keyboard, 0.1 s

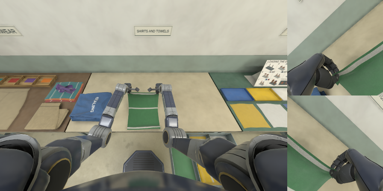R 124 694 528, 0 100 6, -6 -6 100, 1, tips 19 40 123, 21 56 126, 4 55 124, -13 50 122, -28 52 109. L -126 692 528, 0 100 7, -5 7 -100, 2, tips 15 -42 122, 21 -58 125, 4 -59 125, -12 -54 122, -27 -57 109. Base. Head 0 54. Camera 1684, 0 82 58, 100 0 0

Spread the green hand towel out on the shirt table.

R> x1 L> x2
